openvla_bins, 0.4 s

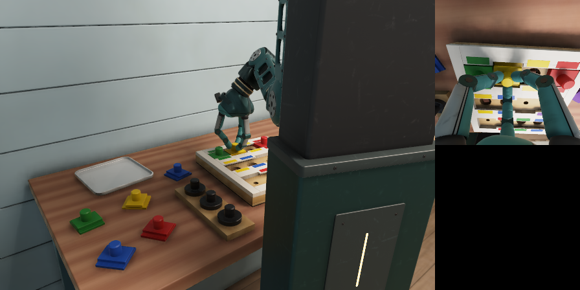R 51 -2 958, -1 93 37, 100 -2 6, 16, tips 0 -16 151, 14 8 151, -14 8 151. Base. Camera 411, 0 -93 -37

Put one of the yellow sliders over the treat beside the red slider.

142 125 135 129 129 127 2 128 128 128 128 128 128 128 128 128 128 128 128
